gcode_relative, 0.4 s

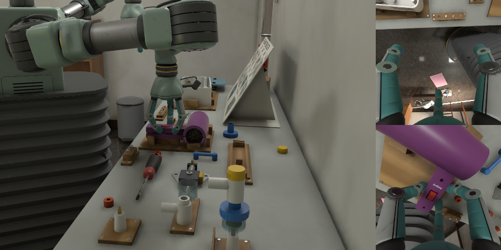R 372 -163 59, 1 0 -100, -47 -88 -1, 39, tips 0 -34 147, 20 13 147, -21 13 146. L 382 244 244, 0 0 -100, 0 -100 0, 142, tips 0 82 147, 71 -41 147, -71 -41 147. Base. Camera 47 -1136 396, 35 88 -31, 93 -37 1

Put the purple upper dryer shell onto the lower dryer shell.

T1 G91 G1 X-0.3 Y0.0 Z-1.2 A0.0 B0.0 C0.0 S50.8
T1 M100 (thumb) 0.0 -18.2 3.6
T1 M100 (index) 11.0 11.5 2.1
T1 M100 (middle) -11.1 10.7 1.9
